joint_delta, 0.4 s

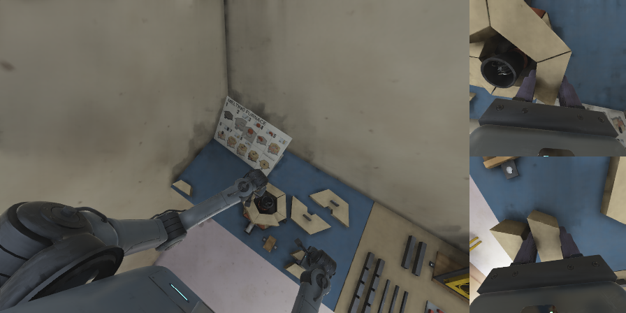R joints -12 -2 7 82 2 -71 85, 327 -277 53, 0 0 -100, 100 -7 0, 45. L joints 6 -3 -23 76 4 -82 19, 432 83 131, 0 0 -100, -1 100 0, 45. Torso joints 728. Base. Camera 209 35 1018, 34 24 -91, 58 -81 0

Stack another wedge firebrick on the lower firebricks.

R489525425617459393432488 L497502499520501484500514 B500500500
